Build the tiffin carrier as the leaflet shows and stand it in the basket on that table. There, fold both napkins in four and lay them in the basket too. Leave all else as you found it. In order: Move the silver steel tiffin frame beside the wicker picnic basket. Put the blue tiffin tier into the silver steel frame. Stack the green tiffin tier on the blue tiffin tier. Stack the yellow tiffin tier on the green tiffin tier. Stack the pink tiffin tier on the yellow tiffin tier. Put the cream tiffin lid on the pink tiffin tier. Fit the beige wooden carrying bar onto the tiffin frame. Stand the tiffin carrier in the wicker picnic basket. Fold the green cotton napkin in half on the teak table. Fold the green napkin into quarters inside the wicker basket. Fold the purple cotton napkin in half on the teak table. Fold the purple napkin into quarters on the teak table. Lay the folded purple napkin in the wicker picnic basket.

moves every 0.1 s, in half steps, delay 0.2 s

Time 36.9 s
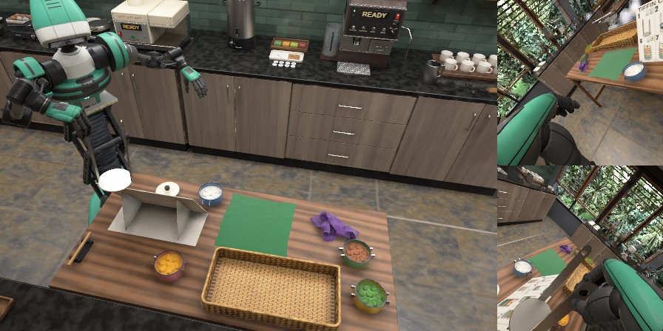C544 R359693499522597501597478510000t515539624i522551625m505553626r487547621l472549609e277703536 L428751655513598489427517566096t515512623i521394624m504394625r487393622l472396602e360745739

R515494542501478498500
R507494522
hold
hold
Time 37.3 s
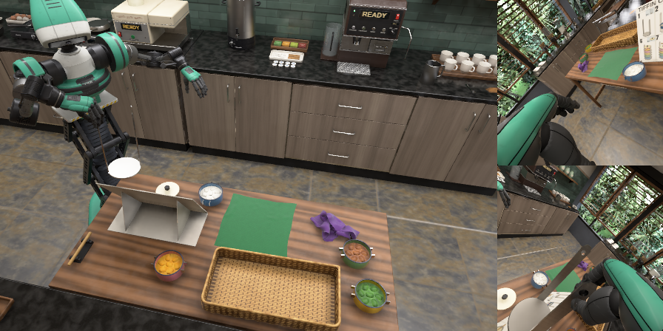C544 R363692510522597506593478529000t515539624i522551625m505553626r487547621l472549609e280703537 L428751655513598488427517566096t515512623i521394624m504394625r487393622l472396602e360745739

hold
hold
hold
R498498503
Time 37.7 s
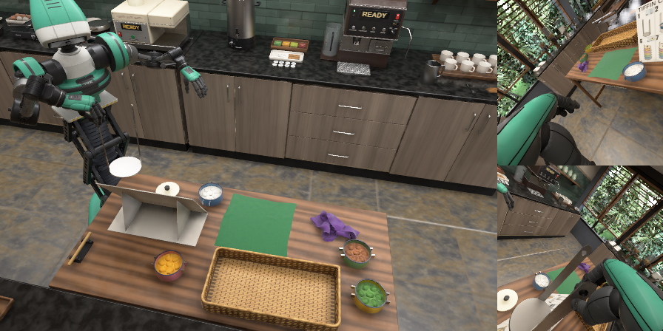C544 R363692510522597506593478529000t515539624i522551625m505553625r487547621l472549609e280703537 L428751655513598489427517566096t515512623i521394624m504394625r487393622l472396602e360745739

hold
Rt504533482m501481487
hold
hold
